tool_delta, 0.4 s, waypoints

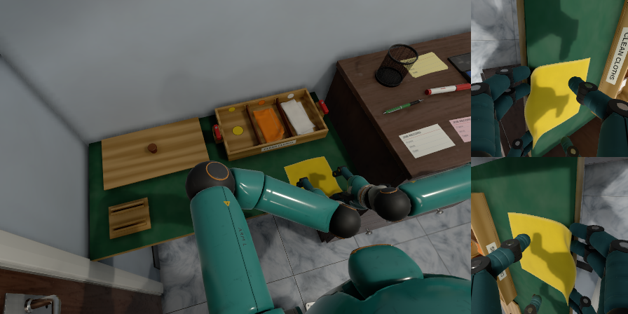R 290 782 332, -16 82 55, 20 57 -79, 46, tips 0 -32 145, 12 32 147, -12 31 146. L 177 782 299, -16 81 56, -21 -58 79, 45, tips 0 32 146, 12 -31 147, -12 -31 147. Base. Camera 814, -2 87 48, 100 3 0

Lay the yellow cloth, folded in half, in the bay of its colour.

R500500500499500500489t500505500i500495500m500495500 L500500499500500500488t500493500i500505500m500505500 B500500500
